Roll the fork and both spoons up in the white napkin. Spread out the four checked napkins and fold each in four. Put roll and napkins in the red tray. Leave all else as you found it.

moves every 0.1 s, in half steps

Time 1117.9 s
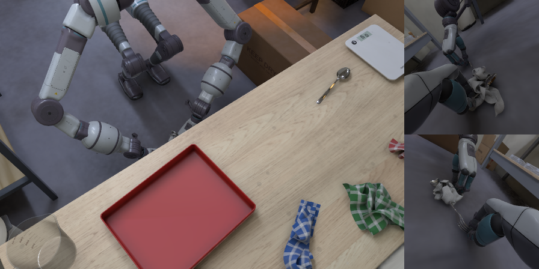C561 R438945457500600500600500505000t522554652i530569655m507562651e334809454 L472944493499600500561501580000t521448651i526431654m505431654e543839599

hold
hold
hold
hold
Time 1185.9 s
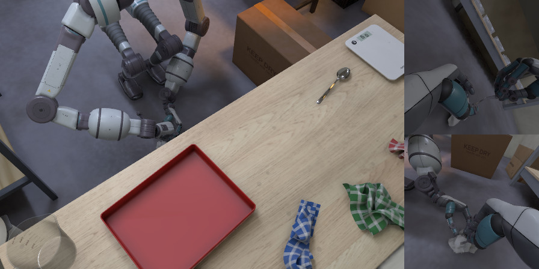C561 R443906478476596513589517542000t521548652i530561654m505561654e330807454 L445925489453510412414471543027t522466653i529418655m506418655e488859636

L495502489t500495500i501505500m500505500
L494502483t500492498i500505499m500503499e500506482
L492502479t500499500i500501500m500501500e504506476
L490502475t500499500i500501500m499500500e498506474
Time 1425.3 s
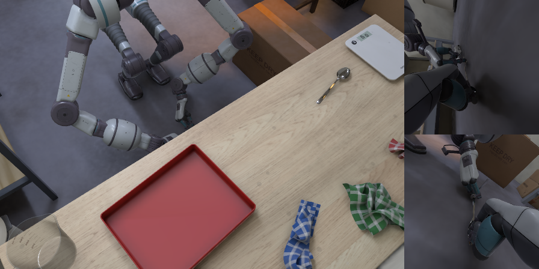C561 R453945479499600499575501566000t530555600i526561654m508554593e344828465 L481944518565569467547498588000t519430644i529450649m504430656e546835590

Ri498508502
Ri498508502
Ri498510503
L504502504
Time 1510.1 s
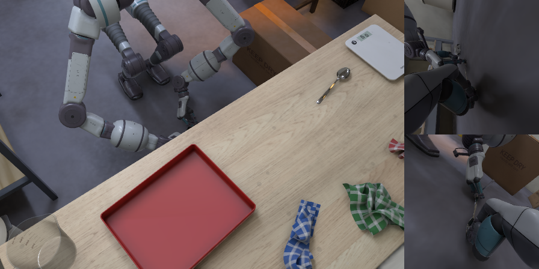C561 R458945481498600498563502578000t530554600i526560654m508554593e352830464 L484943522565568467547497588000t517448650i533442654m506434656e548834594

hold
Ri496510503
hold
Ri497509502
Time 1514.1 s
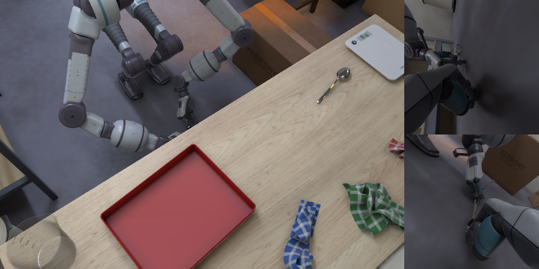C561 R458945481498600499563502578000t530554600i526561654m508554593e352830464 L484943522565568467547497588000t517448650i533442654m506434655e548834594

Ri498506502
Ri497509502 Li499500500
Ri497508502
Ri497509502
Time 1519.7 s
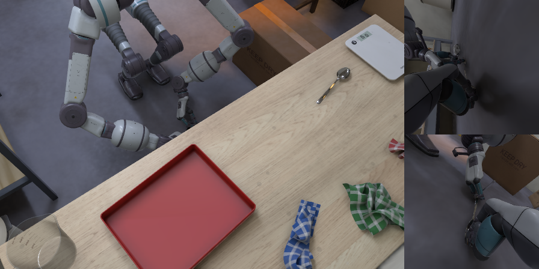C561 R458946482498600498563503577000t530554600i527551650m508554593e352831464 L483943522566568468547496588000t517448650i533442653m506431656e548835593

Lt502499500
hold
Li499501500
hold
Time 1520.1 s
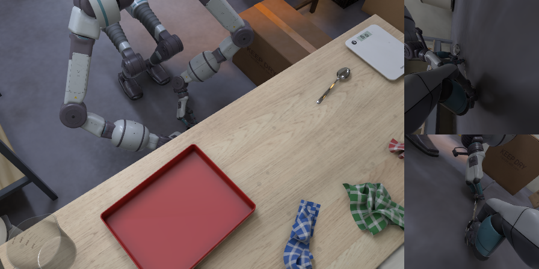C561 R458946482498600498563503577000t530554600i527551650m508554593e353831464 L483943522566568468547496588000t517448650i533441654m506432656e548835593

hold
Ri501496498
hold
Ri501495498
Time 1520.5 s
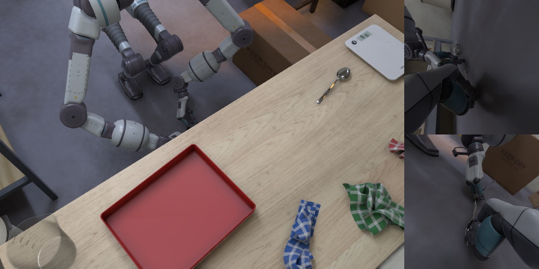C561 R458946482498600498563503577000t530554600i528551650m508554593e353831464 L483943522566568468547496588000t517448650i532441654m506431656e548835593

hold
hold
hold
hold
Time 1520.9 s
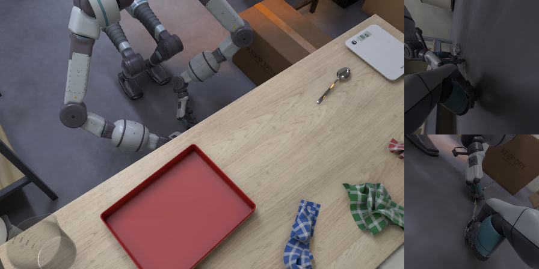C561 R458946482498600498563503577000t530554600i528551650m508554593e353831464 L483943522566568468547496588000t517448650i532441654m506431656e548835593

hold
Ri500496498
hold
Ri500497498
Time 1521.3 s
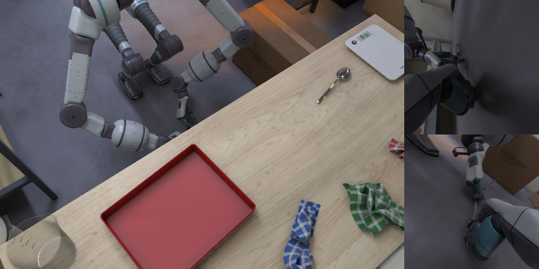C561 R458946482498600498563503577000t530554600i528550650m508554593e352831464 L483943522566568468547496588000t517448650i532441654m506431656e548835593

hold
Li500501500
hold
hold
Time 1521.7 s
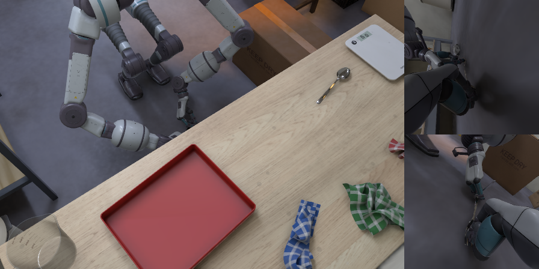C561 R458946482498600498563503577000t530554600i528550649m508554593e353831464 L483943522566568468547496588000t517448650i532441654m506431656e548835593

hold
hold
Ri500496498 Lt501499500
hold
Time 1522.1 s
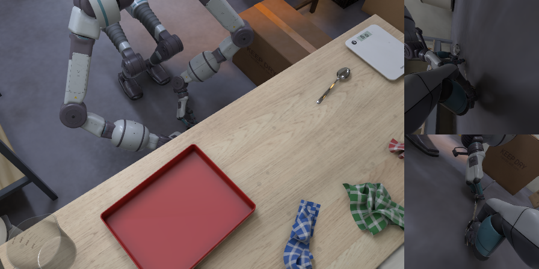C561 R458946482498600498563503577000t530554600i528550649m508554593e353831464 L483943522566568468547496588000t517449650i532442654m506431656e548835593

Ri501496498
Ri501495498
hold
hold
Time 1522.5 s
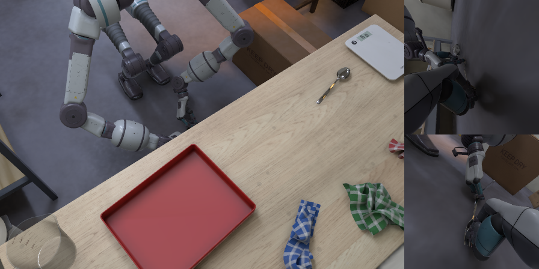C561 R458946482498600498563503577000t530554600i528550649m508554593e353831464 L483943522566568468547496588000t517449650i532442654m506431656e548835593

hold
hold
hold
Ri500496498
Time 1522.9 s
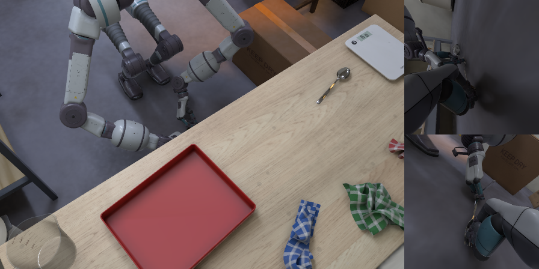C561 R458946482498600498563503577000t530554600i528550650m508554593e353831464 L483943522566568468547496588000t517449650i532442654m506431656e548835593

hold
hold
Ri500497498 Li501499500
hold
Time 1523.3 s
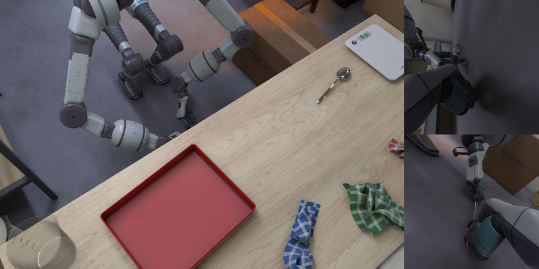C561 R458946482498600498563503577000t530554600i528550649m508554593e352831464 L483943522566568468547496588000t517449650i532442653m506431656e547835593

Ri500497499
hold
hold
Ri500498498
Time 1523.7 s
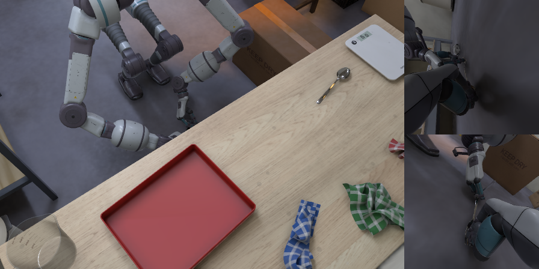C561 R458946482498600498563503577000t529554600i527550650m508554593e352831464 L483943522566568468547496588000t517449650i533443653m506431656e548835593

Ri500498499 Lt501499499
Ri499498499
hold
Ri499499499
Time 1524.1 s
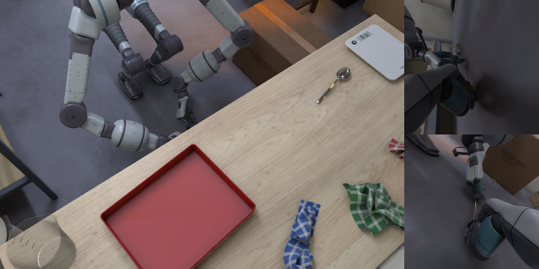C561 R458946482498600498563503577000t529554600i527550650m508554593e352831464 L483943522566568468547496588000t516450650i532444653m506431656e548835593

hold
Ri499499499
Li501497501
hold
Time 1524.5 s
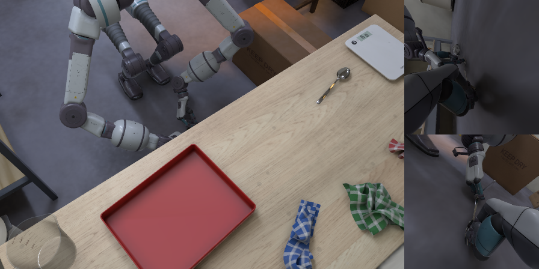C561 R458946482498600498563503577000t530554600i528551649m508554593e352831464 L483943522566568468547496588000t516450650i532444653m506431656e548835593

hold
Ri499498499
Ri500498499
Ri500497499
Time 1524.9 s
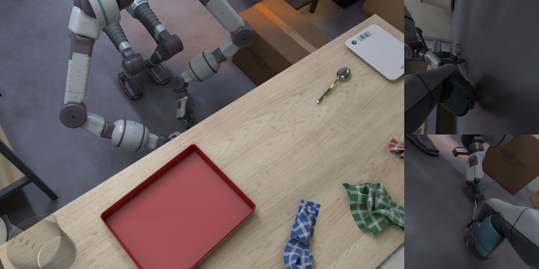C561 R458946482498600498563503577000t530554600i528551649m508554593e352831464 L483943522566568468547496588000t516450650i533443653m506431656e548835593

hold
hold
hold
hold
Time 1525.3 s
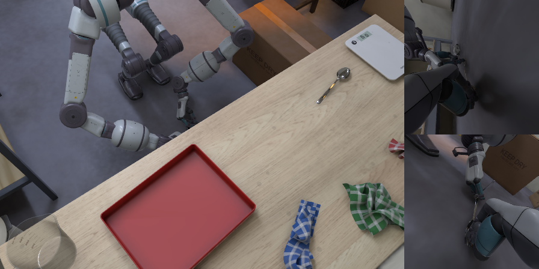C561 R458946482498600498563503577000t530554600i528550649m508554593e352831464 L483943522566568468547496588000t516450650i533443653m506431656e548835593

hold
hold
hold
Ri500498499
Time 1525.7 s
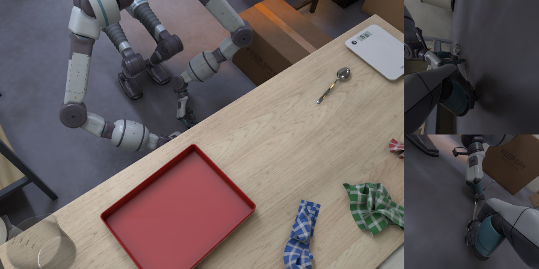C561 R458946482498600498563503577000t530554600i528550649m508554593e353831464 L483943522566568468547496588000t516450650i533443653m506431656e548835593

hold
hold
hold
hold
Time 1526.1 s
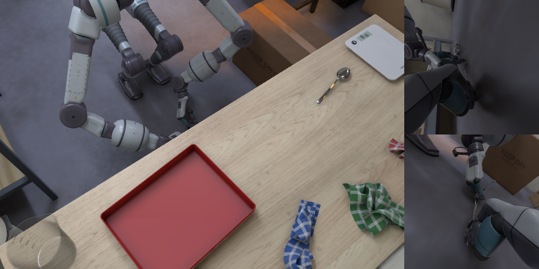C561 R458946482498600498563503577000t530554600i528550649m508554593e353831464 L483943522566568468547496588000t517450650i533443653m506431656e548835593

hold
Ri499499499
hold
hold
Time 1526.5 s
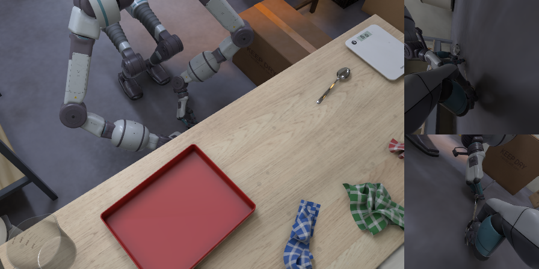C561 R458946482498600498563503577000t530554600i528551649m508554593e353831464 L483943522566568468547496588000t517450650i533443653m506431656e548835593

Li500498501
Ri500498499
Ri500497499
Lt502497500i500501500
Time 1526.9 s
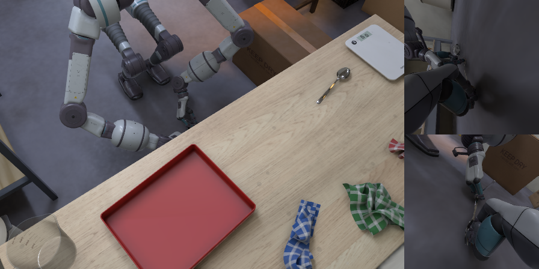C561 R458946482498600498563503577000t530554600i528550649m508554593e353831464 L483943522566568468547496588000t517449650i533441654m506431656e548835593

Ri500497499 Lt503486495i499509496m500511495
Lt503485495i499510496
Lt502494499i499504499m501509497
Lt501505502i499496502m501506499
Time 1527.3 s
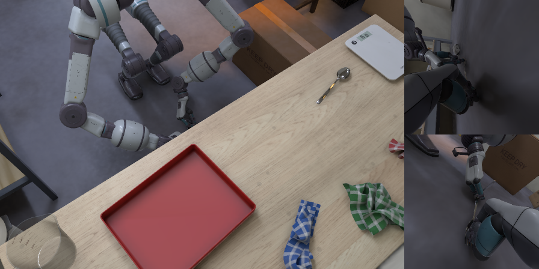C561 R458946482498600498563503577000t530554600i528550649m508554593e352831464 L483943522566568468547496588000t517442648i534446652m505432655e547835593

Lm501506498
hold
hold
Ri500498499
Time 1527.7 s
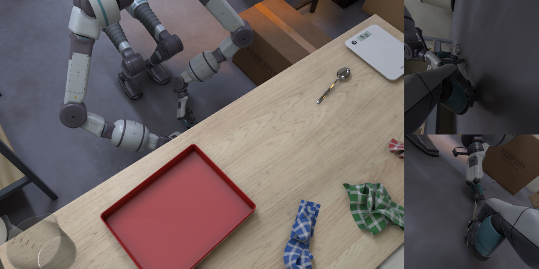C561 R458946482498600498563503577000t530554600i528550649m508554593e353831464 L483943522566568468547496588000t517445649i533443653m506431656e548835593

hold
Lt501504501
hold
Li501498501
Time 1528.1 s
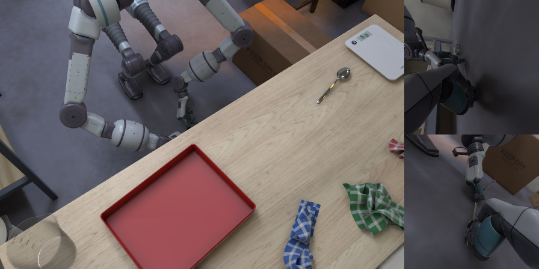C561 R458946482498600498563503577000t530554600i528550649m508554593e353831464 L483943522566568468547496588000t516445649i533443653m506431656e548835593

hold
Ri499499499
Lt501493498i499505498m500510497
Lt503481492i498513494m501514494
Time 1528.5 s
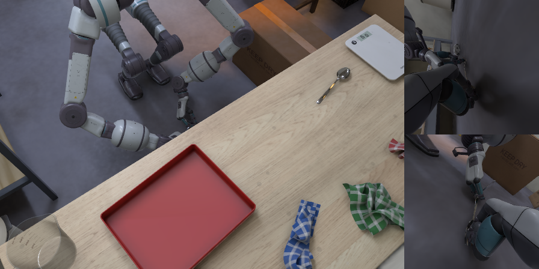C561 R458946482498600498563503577000t530554600i528551649m508554593e353831464 L483943522566568468547496588000t517447649i534441654m506431656e548835593

Lt504473487i498518491m501517492
Ri500498499 Lt503484492i497508496m501514493
Lt502494497i501502499m501512495
Ri500497499 Lt502501500i503499501m501509497
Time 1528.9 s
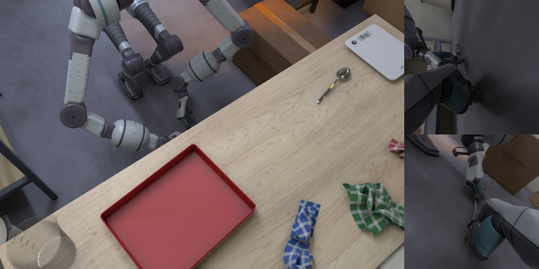C561 R458946482498600498563503577000t530554600i528550649m508554593e353831464 L483943522566568468547496588000t517439646i533449651m506431656e548835593

Lt500508502i501493503m500507498
Ri500497499 Lt500508503i501493503
hold
hold
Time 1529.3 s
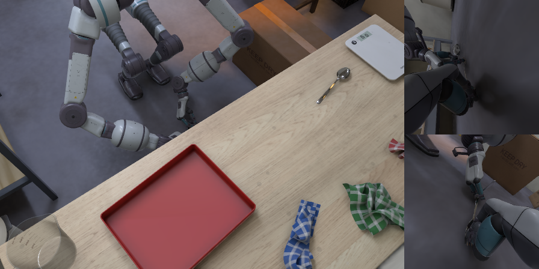C561 R458946482498600498563503577000t530554600i528550649m508554593e352831464 L483943522566568468547496588000t516446649i534442654m505431657e548835593

Lt501501500i500499500
Lt502488495i499509496m501512495
Lt503476489i496516492m502516492
Lt504475488i497516492m502516492
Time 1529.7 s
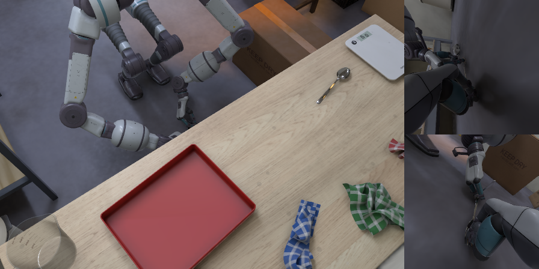C561 R458946482498600498563503577000t530554600i528550650m508554593e352831464 L483943522566568468547496588000t516441647i532445652m505432656e548835593

Ri500498499 Lt503486494i497510495m501514494
Lt505493497i507505498m500511495
Lt503500500i508501501m500509497
Lt501507502i506495502m500506498
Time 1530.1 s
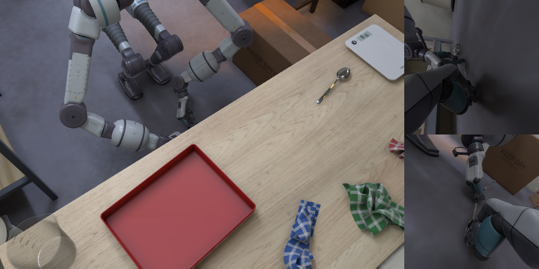C561 R458946482498600498563503577000t530554600i528550650m508554593e352831464 L483943522566568468547496588000t515440646i533448651m505431656e548835593

Lt500509502i502492503
Ri500499499
Lt502496499i498503499m501509496
Lt504482494i497511495m502514494
